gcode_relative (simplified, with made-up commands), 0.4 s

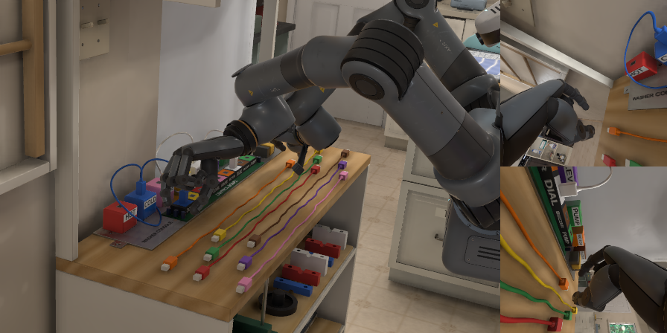R 500 -286 49, -7 -77 -64, 92 -29 25, 18, tips 17 23 123, 26 70 125, 6 44 75, -13 40 67. L 565 260 107, 5 53 -84, -78 -50 -37, 17, tips 17 -23 123, 26 -70 125, 6 -43 75, -13 -40 66. Base. Camera 162 1356 607, 24 -91 -34, -95 -29 8

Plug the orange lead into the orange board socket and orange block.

T1 G91 G1 X0.0 Y0.0 Z0.0 A0.0 B0.0 C0.0 S17.8
T2 G91 G1 X-3.7 Y18.1 Z-38.7 A13.6 B13.5 C-11.6 S17.3
